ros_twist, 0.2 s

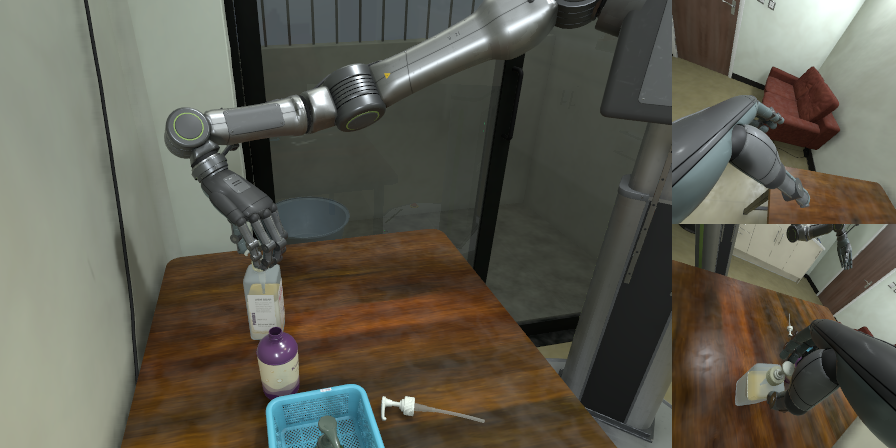R 540 -650 194, 1 2 -100, -7 100 2, 59, tips 18 17 148, 25 94 149, 4 94 149, -15 95 145, -32 97 130. L 645 321 328, 71 -47 -52, -51 -86 8, 114, tips 18 13 147, 25 -124 148, 5 -124 149, -15 -125 145, -33 -123 122. Camera 1051 -113 647, -72 -50 -48, -56 83 -2

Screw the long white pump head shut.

right_twist: {linear: {x: 0.001, y: 0.001, z: -0.040}, angular: {x: -0.01, y: 0.00, z: 0.22}}
right_gripper: {position: 0.059}
right_thumb: {thumb_x: 0.000, thumb_y: 0.000, thumb_z: 0.000}
right_index: {index_x: 0.000, index_y: 0.000, index_z: 0.000}
right_middle: {middle_x: 0.000, middle_y: 0.000, middle_z: 0.000}
right_ring: {ring_x: 0.000, ring_y: 0.000, ring_z: 0.000}
right_little: {little_x: 0.000, little_y: 0.000, little_z: 0.000}
left_twist: {linear: {x: 0.000, y: 0.000, z: 0.000}, angular: {x: 0.00, y: 0.00, z: 0.00}}
left_gripper: {position: 0.114}
left_thumb: {thumb_x: 0.000, thumb_y: 0.000, thumb_z: 0.000}
left_index: {index_x: 0.000, index_y: 0.000, index_z: 0.000}
left_middle: {middle_x: 0.000, middle_y: 0.000, middle_z: 0.000}
left_ring: {ring_x: 0.000, ring_y: 0.000, ring_z: 0.000}
left_little: {little_x: 0.000, little_y: 0.000, little_z: 0.000}
